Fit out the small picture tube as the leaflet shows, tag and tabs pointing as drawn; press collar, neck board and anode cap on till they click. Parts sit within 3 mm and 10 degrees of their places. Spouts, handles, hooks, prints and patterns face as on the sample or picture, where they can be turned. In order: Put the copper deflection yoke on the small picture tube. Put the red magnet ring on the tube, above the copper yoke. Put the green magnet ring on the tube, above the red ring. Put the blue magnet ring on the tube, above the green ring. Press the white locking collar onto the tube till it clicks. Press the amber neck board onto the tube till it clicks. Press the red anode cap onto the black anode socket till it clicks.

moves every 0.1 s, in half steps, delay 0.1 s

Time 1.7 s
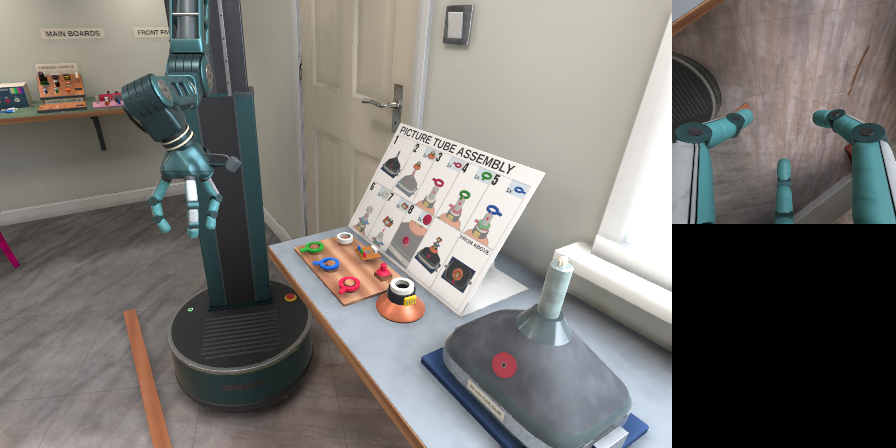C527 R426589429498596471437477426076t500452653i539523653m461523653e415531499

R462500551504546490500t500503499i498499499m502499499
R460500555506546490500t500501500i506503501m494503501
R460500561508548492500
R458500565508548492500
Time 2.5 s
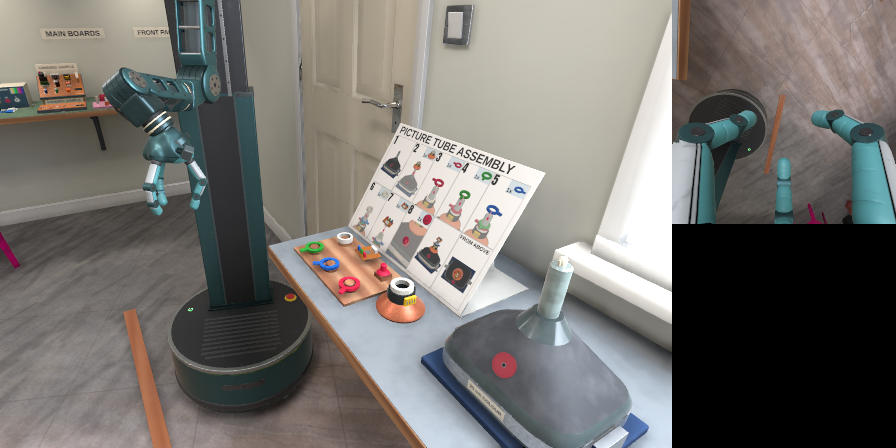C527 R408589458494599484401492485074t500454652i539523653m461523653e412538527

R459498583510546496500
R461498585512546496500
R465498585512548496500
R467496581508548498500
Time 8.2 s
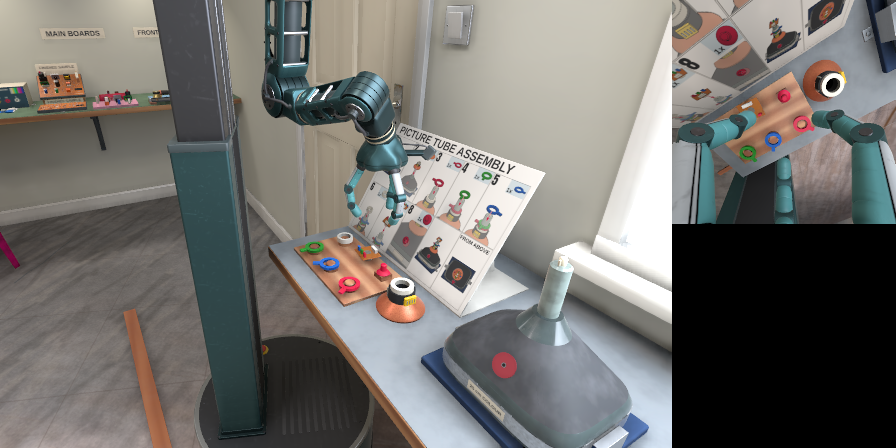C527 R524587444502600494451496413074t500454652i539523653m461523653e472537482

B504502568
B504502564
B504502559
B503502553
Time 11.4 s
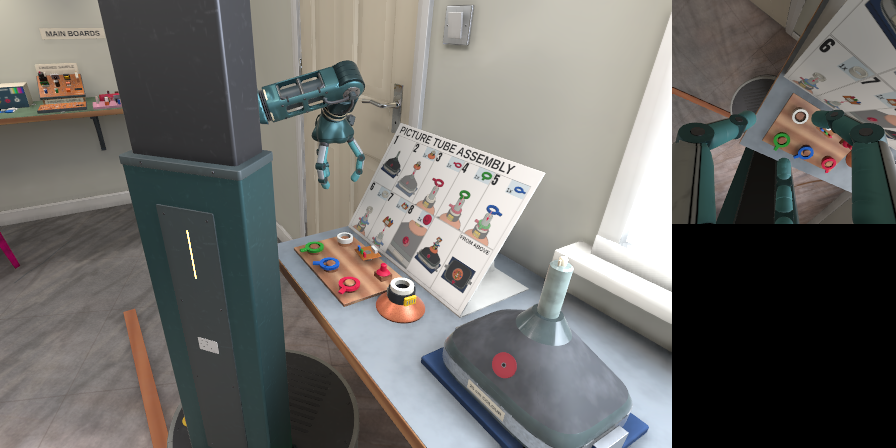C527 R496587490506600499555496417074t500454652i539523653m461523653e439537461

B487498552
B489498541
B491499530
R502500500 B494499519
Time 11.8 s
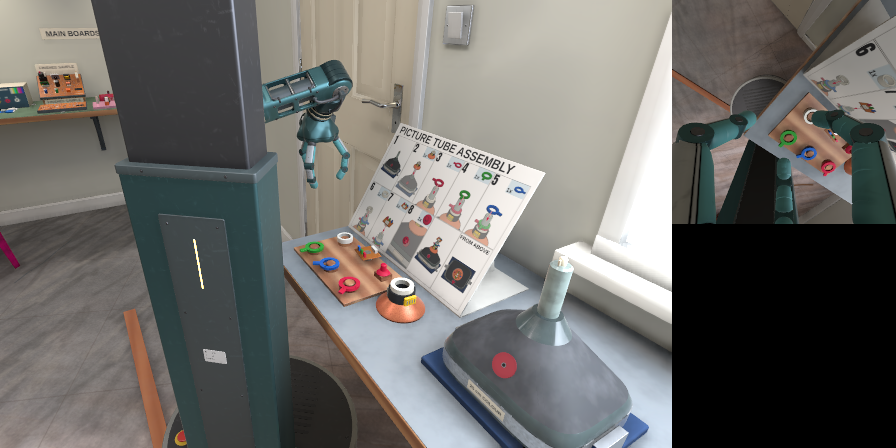C527 R490587491506600500565496424074t500454652i539523653m461523653e437537455

hold
B494499498
B483499489
B469499480
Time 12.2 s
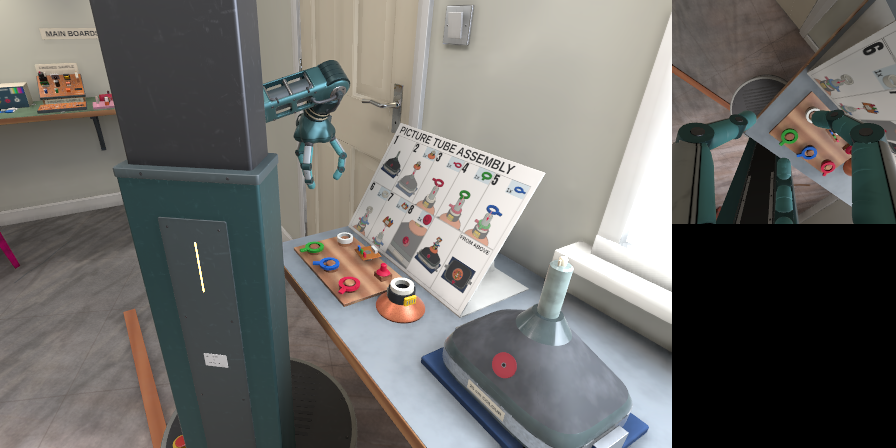C527 R489588489506600499566496425074t500454652i539523653m461523653e436537451

B457500471
B448501465
B441501462
R500500498 B438501462
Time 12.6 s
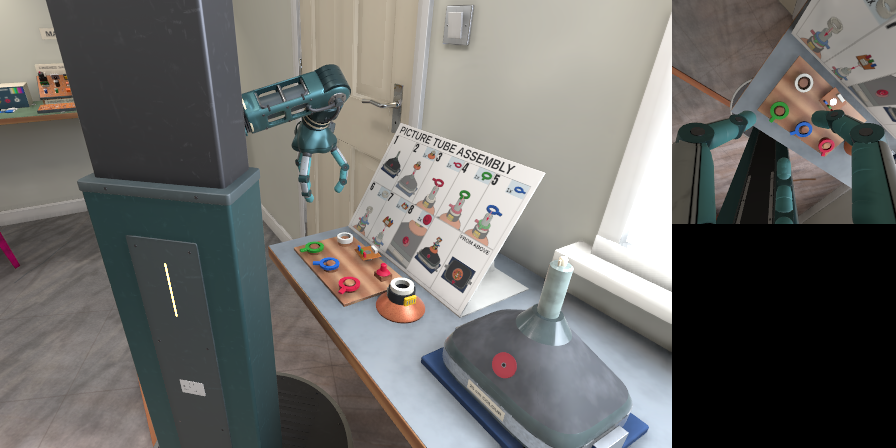C527 R489587462506600500559496419074t500454652i539523653m461523653e433537431

B440502461
B444502463
B452501469
R500500502 B462501476
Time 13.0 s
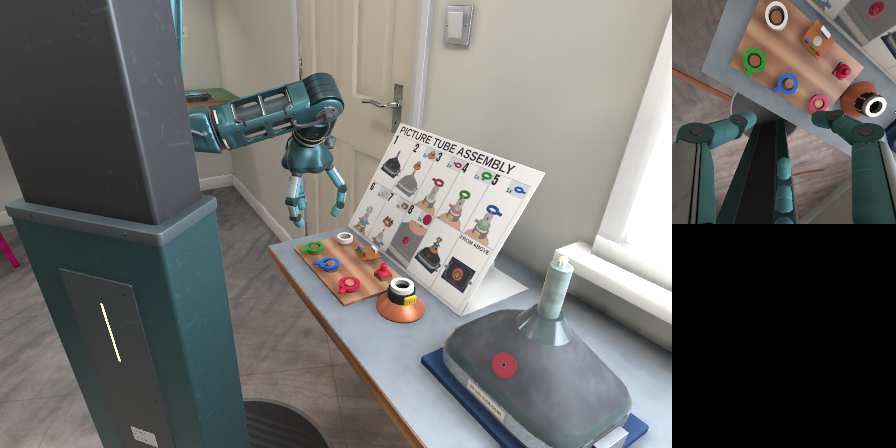C527 R486587434506600499550496414074t500454652i539523653m461523653e427537408

B474500483
B488500492
hold
hold
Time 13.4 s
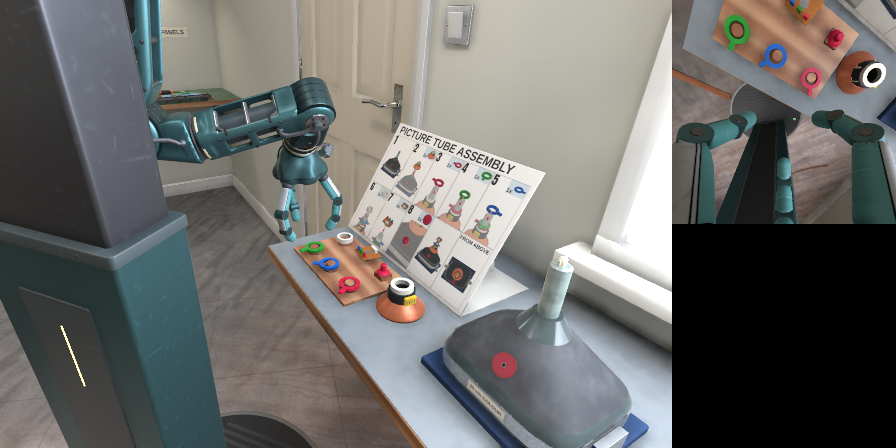C527 R485587425506600499547496412074t500454652i539523653m461523653e425537402

hold
hold
R498498496
hold
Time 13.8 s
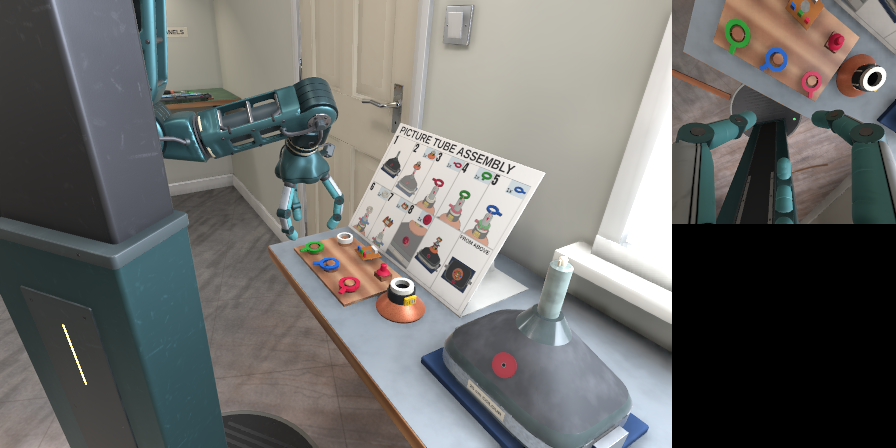C527 R485587426506600499547496412074t500454652i539523653m461523653e425537402

hold
hold
hold
R516498497500502498500
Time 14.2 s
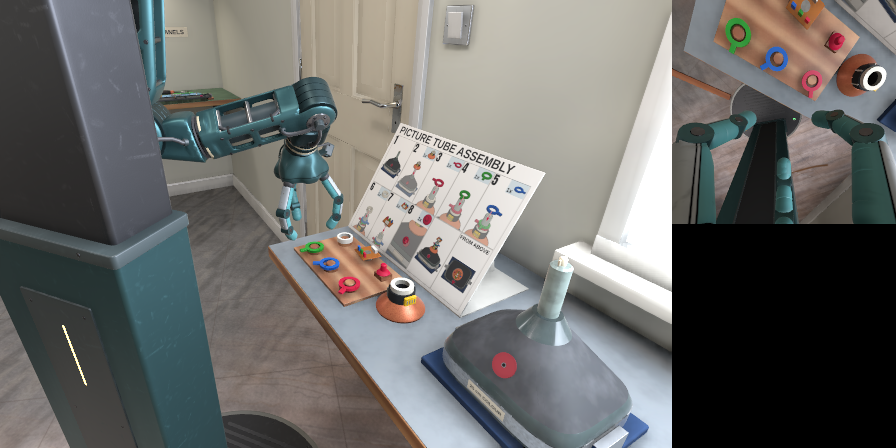C527 R485587426506600499548496412074t500454652i539523653m461523653e425537402

R534494495502504496500
R556492494504506492500
R576492494504508490500
R590492489502508492500
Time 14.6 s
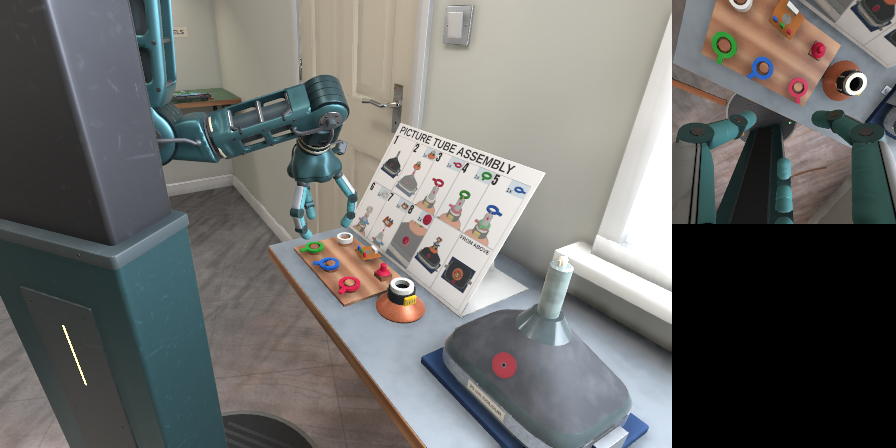C527 R497586425511599500544496410074t500454652i539523653m461523653e433538404

R597496483500504494500
R601504477
R599510473500500500500
R591520471500498504500
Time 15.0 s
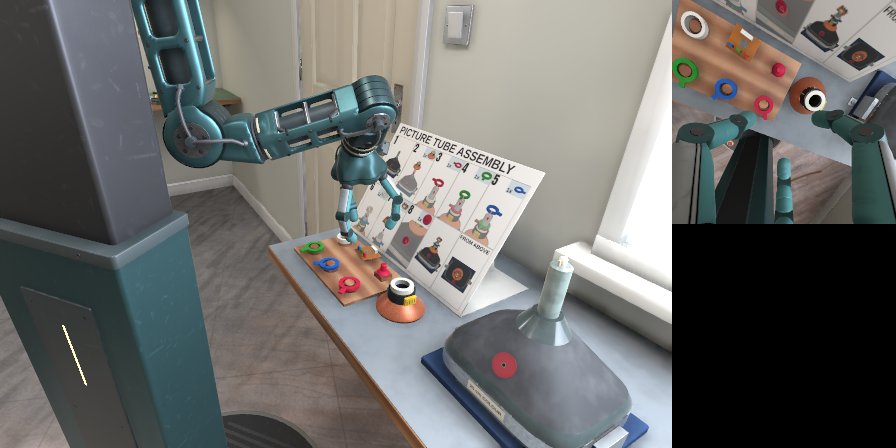C527 R518587421513599500542495409074t500454652i539523653m461523653e453538405

R583532471498494506500
R561540474498492510500
R537548479498492512500
R514558488498490512500
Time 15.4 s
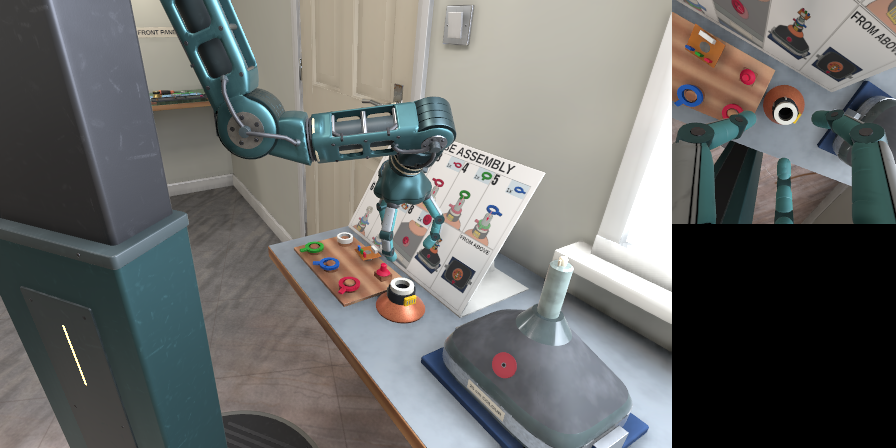C527 R531594416506600500546497411074t500454652i539523653m461523653e468534403

R498562494500492510500
R494552496500496506500
R498534498
R498518500
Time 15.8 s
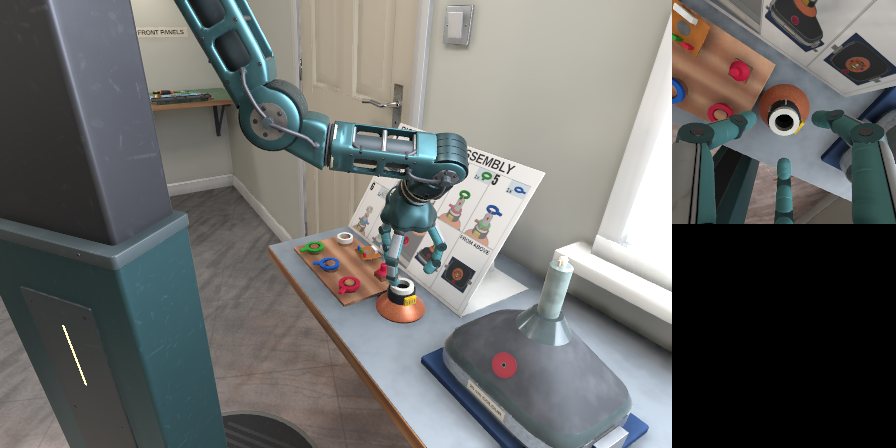C527 R532606414500600500550500413074t500454652i539523653m461523653e477531403

hold
hold
hold
R500512500t500505500i495497500m505497500
R500528500
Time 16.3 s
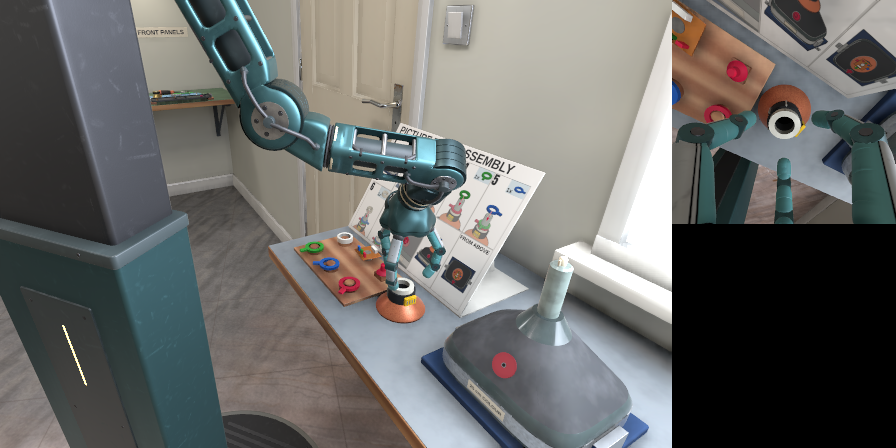C527 R532607414500600500550500413074t500454652i539523653m461523653e477531403

R502534500t500505500
R500534498t500505500i495497500m505497500
R500532498t500505500i495497500m505497500
R500526500500500500500t500505500i495497500m505497500
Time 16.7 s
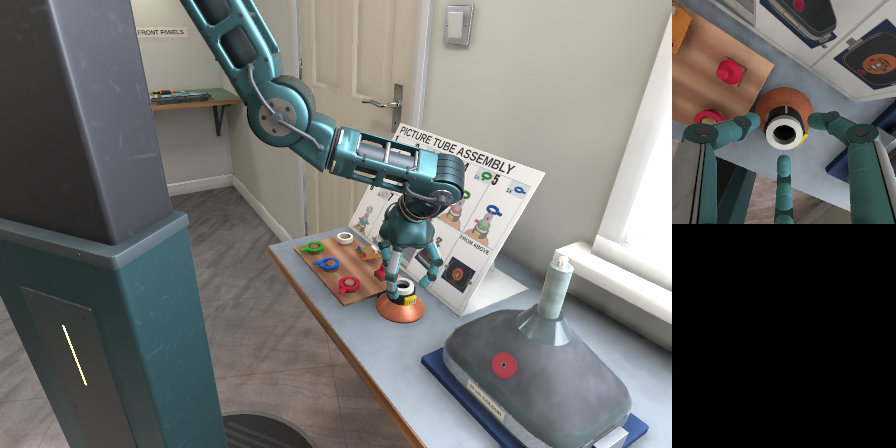C527 R532615414500600500550500413061t500461653i533519653m466519653e481529402

R500514502t500505500i495497500m505497500
Rt500505500i495497500m505497500
R500500500t500501500i495497500m505497500
Rt500504499i495497498m505497498
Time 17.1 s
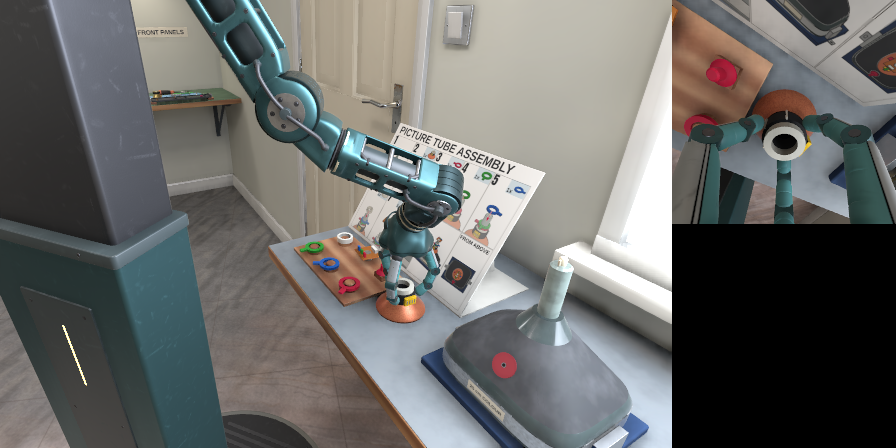C527 R532617414500600500550500413051t500465653i529517653m471517653e483528402

Rt500511496i487492494m514492494
Rt500518494i479488490m521488490
Rt500519493i477487489m522487489
Rm520489491
Rt500516494
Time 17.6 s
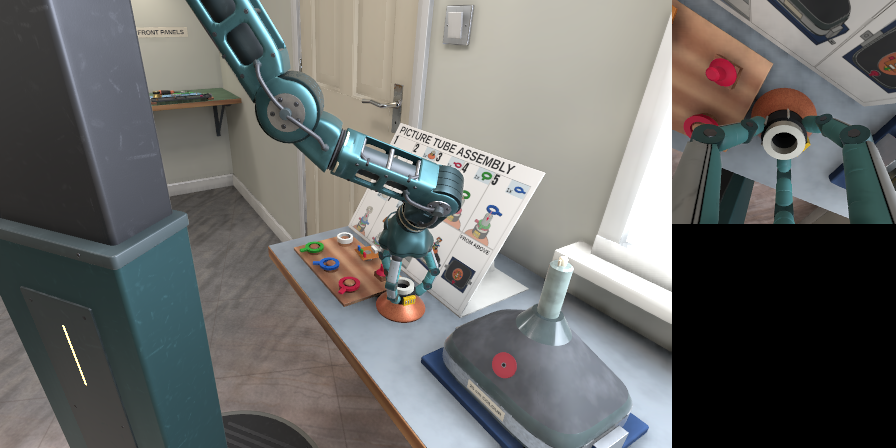C527 R532617414500600500550500413046t500468652i528516652m474515651e483528402

hold
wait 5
R500486500
R502472498
R506454494500504500500
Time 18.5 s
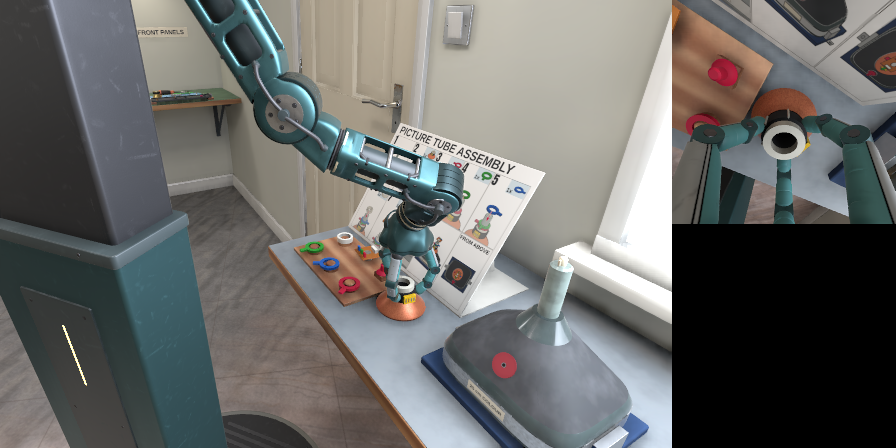C527 R532615414500600500550500413046t500468652i528516652m475515651e481529402

R508438488500508500500
R513430480500518500500
R517428473500530500500i477486489m519490492
R521430471500536500500
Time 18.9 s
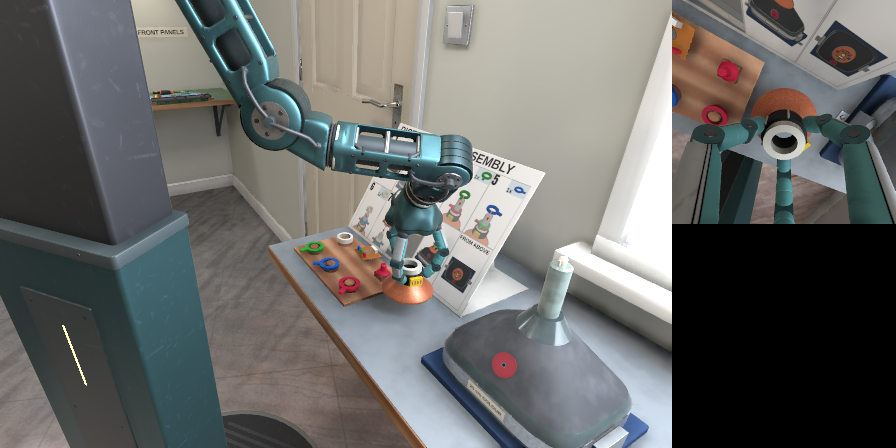C527 R534603411500600500541500409046t500468652i528516652m475515651e478530401

R523434469500536500500
R525438465500536500500i478485489m519491492
R527440463500536500500i478485489m519491492
R529440463500536500500i478485489m519491492
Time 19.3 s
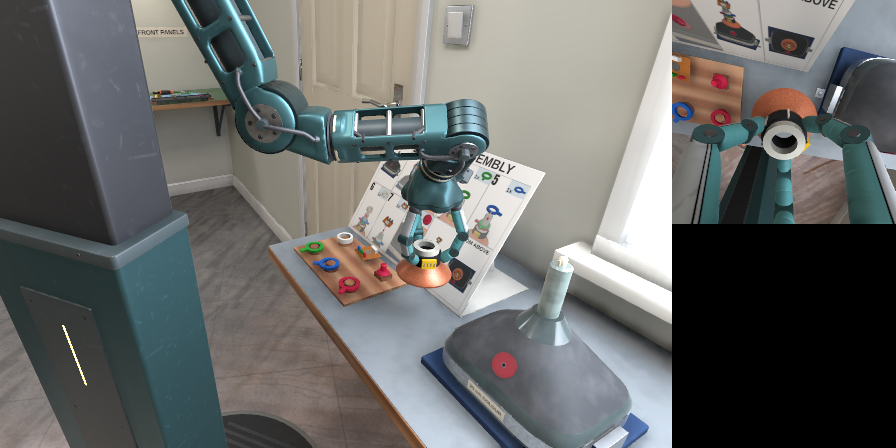C527 R540587403500600500511500401046t500468652i528516652m474515651e477530398

R529442463500536500500i478485489m519491492
R527442461500536500500i478485489m519491492
R529440461500536500500i478485489m519491492
R529442461498536500500i478485489m519491492
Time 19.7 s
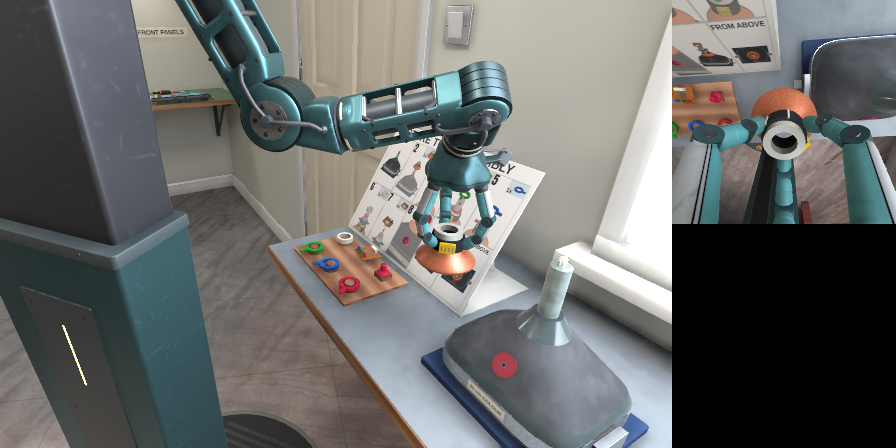C527 R546576395500600501487501401046t500468652i528516652m474515651e480529395

R529442463498536500500i478485489m519491492
R527442463500536500500i478485489m519491492
R529440461500536500500i478485489m519491492
R529444459500536500500i478485489m519491492
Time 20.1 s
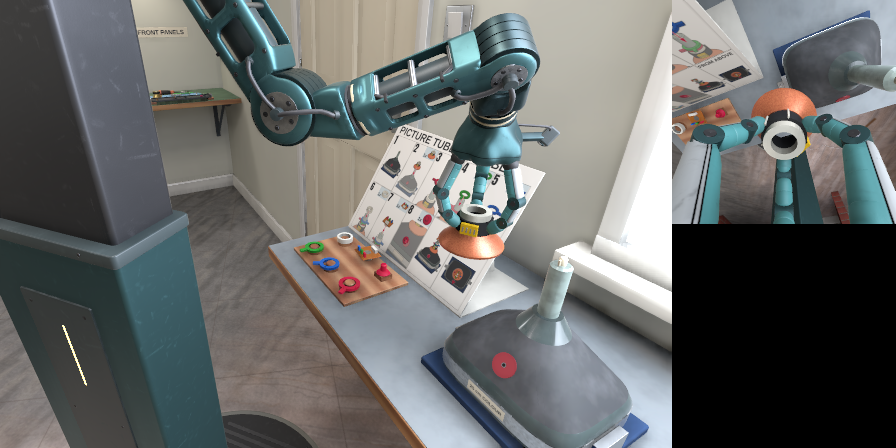C527 R553562386499600500457500409046t500468652i528516652m474515651e486525390

R531450457500536498500i478485489m519491492
R534458451498536498500i478485489m519492492
R538466447498536500500i478485489m519492492
R544476441500536500500i478485489m519492492
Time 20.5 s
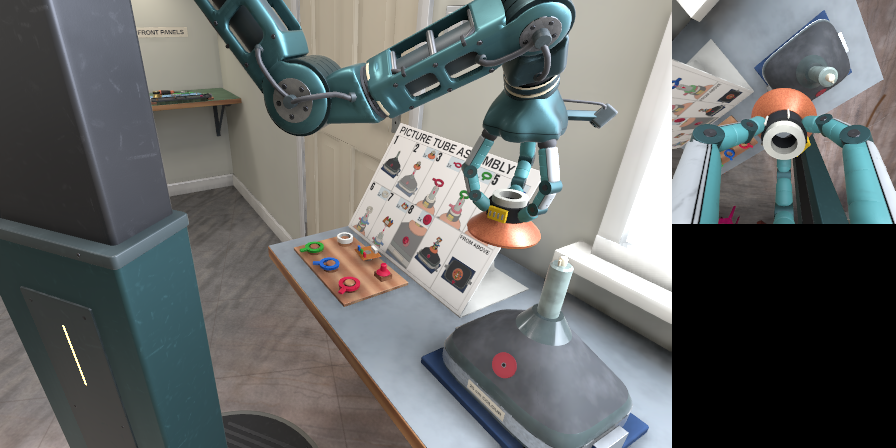C527 R559554377500600500437500422046t500468652i528516652m474515651e490521386

R546486436500532500500i478484489m519492492
R544500439500522500500i478484489m519492492
R536512449498512498500i478484489m519492492
R521518469i478484489m519492492
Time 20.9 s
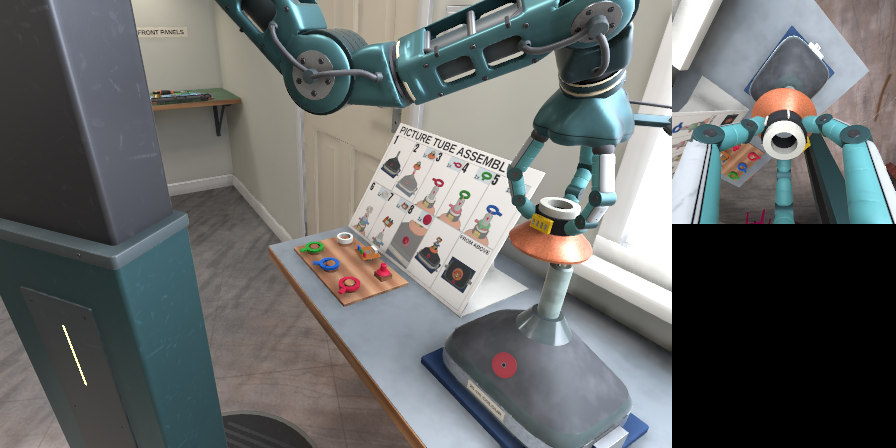C527 R569553364499600501422500437046t500468652i528516652m474515651e497513380

R508518488i478484488m519492492
R500510498i478484488m519492492
Rt501516494i478484488m519492492
Rt501516494i479485489m519492492
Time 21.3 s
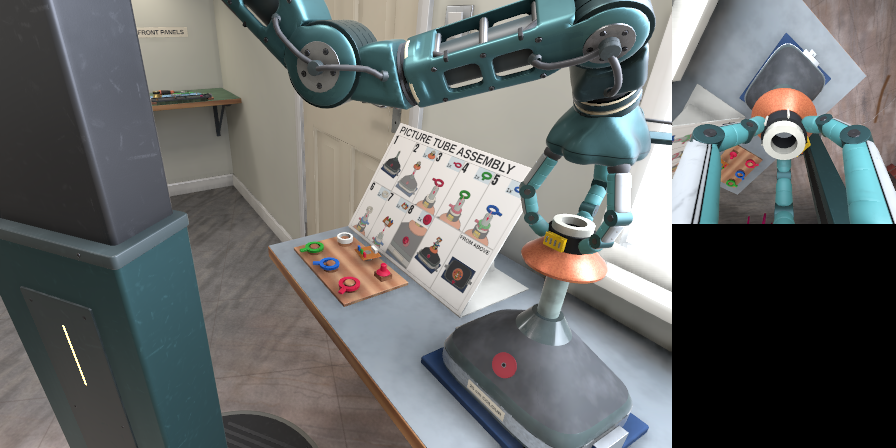C527 R571557361500600500422500437046t500468652i528516652m474515651e499511378

Rt501516494i479485489m519493492
R500500500t501516494i479484489m519493492
R500510502t501516494i478484489m519493493
R498520502t501516494i478484489m519493493
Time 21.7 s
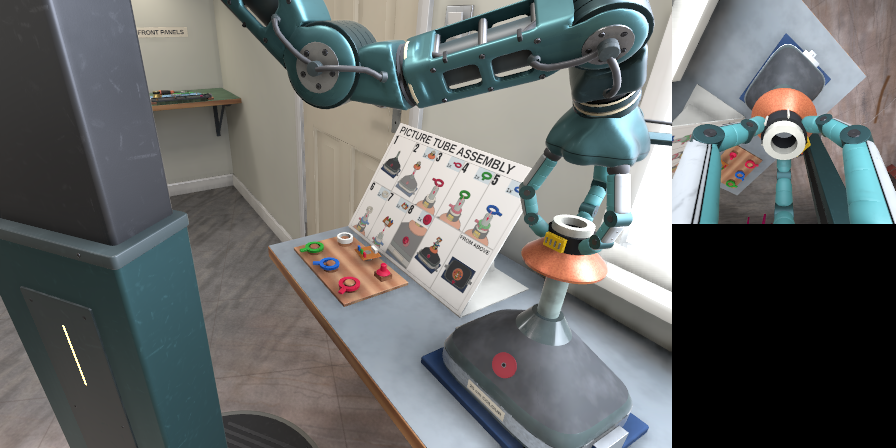C527 R571557361500600500422500437046t500468652i528516652m474515651e499511378

R498526502502500500500t501516494i479484489m519493493
R500526500t501516494i479484489m519493492
R498528498t501516494i478484489m519493493
R498534500t501516494i478484489m519493493
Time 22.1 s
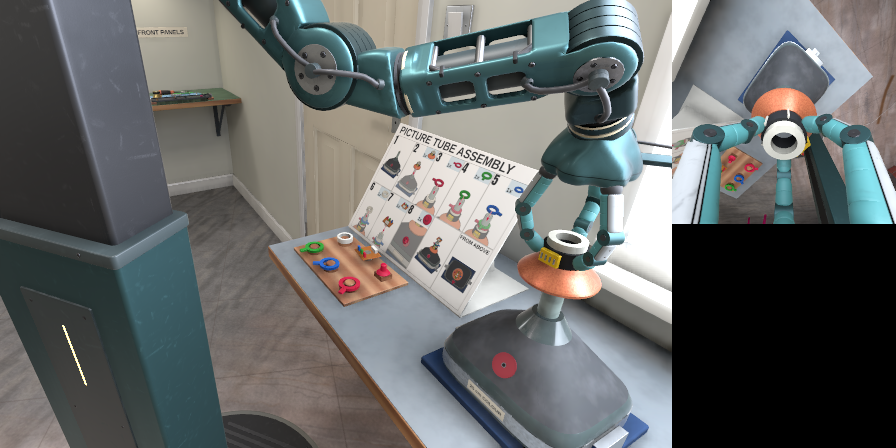C527 R571564361500600501422500437046t500468652i528516652m474515652e498512378

R498540500t501516494i479484489m519493493
R498544502t501516494i479484489m519493492
R498544502t501516494i479484489m519493492
R498542502t501516494i479484489m519493492
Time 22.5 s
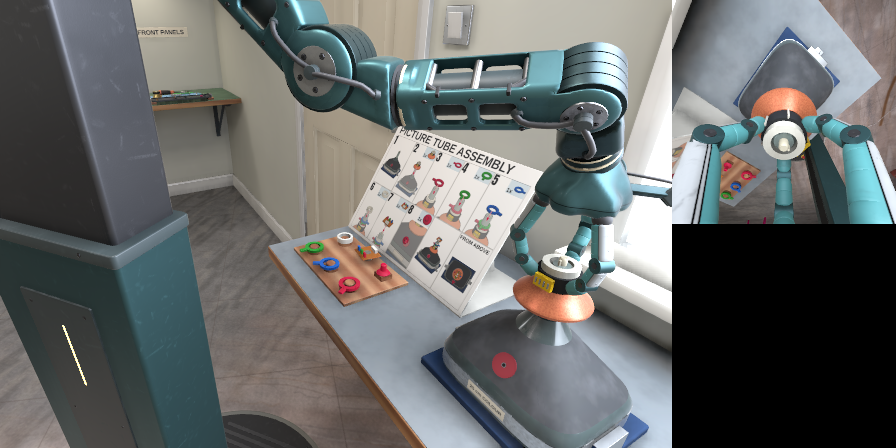C527 R571574361500600501422500438046t500468652i528516652m475515652e498512378

R498542500t501516494i479484489m518494493
R498540500t501516494i479484489m518494493
R498530500t501516494i479484489m518494493
R498520500t501516494i479484489m518494493
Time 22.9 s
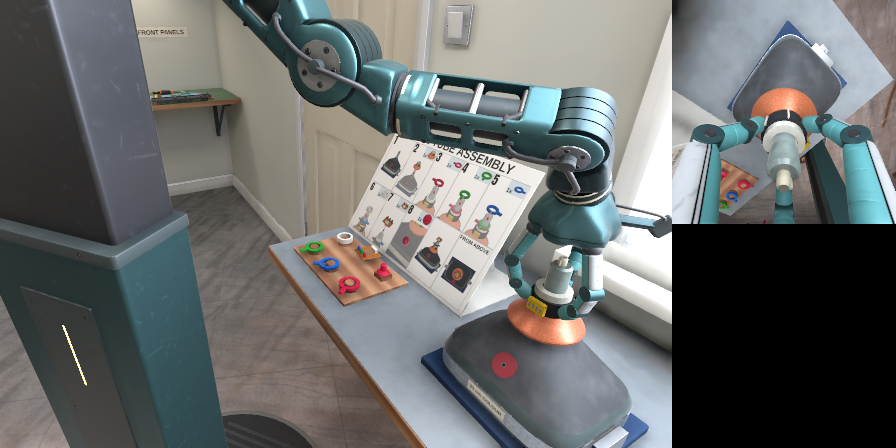C527 R571583361500600501422500437046t500468652i528516652m474515652e499510377

Rt501516494i479484489m518494493
R498500500t501516494i479484489m518494493
Rt501516494i479484489m518494493
Rt501516494i479484489m518494493
R498502502t501512496i484488493m514496495
Rt500504499i494496498m505498499
R498504502t500499500i501500500m499500500
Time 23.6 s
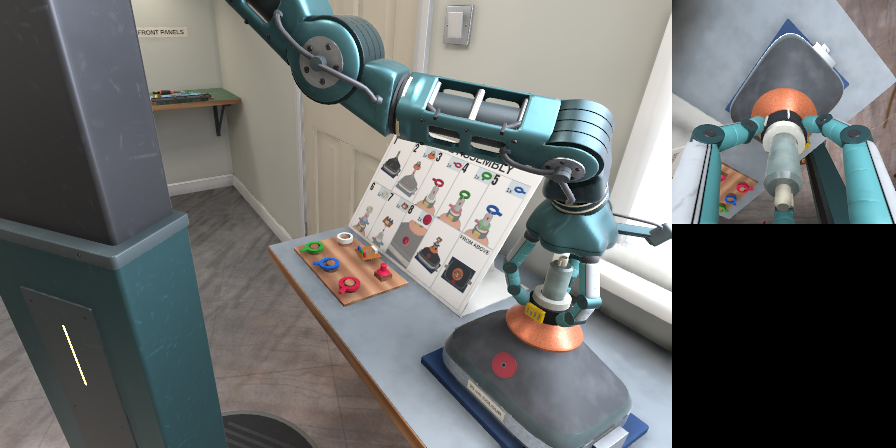C527 R571584361500600501422500437046t500468652i528516652m474515652e500509377

Rt500499500
R500502500t500498500i501501500m498501500
R500500500t500498500i501501500m498501500
R500496500t500494500i504502500m493504500
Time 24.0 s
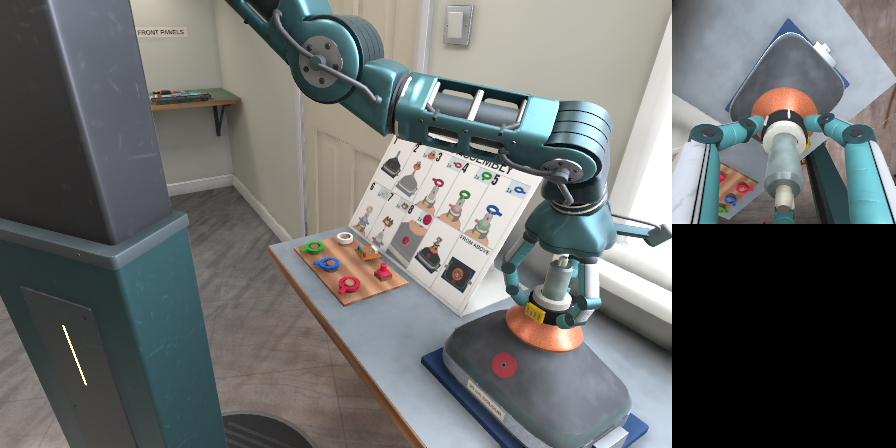C527 R571584361500600501422500437051t500466652i530518652m473516652e500509377

R500488500t500493500i506504500m492505500
R500476500i505503500
R498464500
R498452500
